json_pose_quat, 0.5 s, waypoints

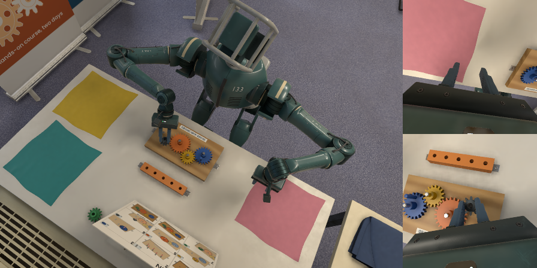R 405 -127 882, 49 23 -84, 43 -90 0, 23. L 388 333 945, 1 0 -100, 1 -100 0, 48. Base. Camera 763 208 1955, -39 -17 -90, -51 86 6
{"right": {"position": [0.405, -0.127, 0.882], "rotation": [0.062, -0.936, -0.210, -0.277], "gripper": 0.023}, "left": {"position": [0.388, 0.333, 0.945], "rotation": [0.002, 1.000, 0.003, 0.003], "gripper": 0.048}, "base": [0.000, 0.000, 0.000]}

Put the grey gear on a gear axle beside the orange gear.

{"right": {"position": [0.405, -0.127, 0.876], "gripper": 0.000}}
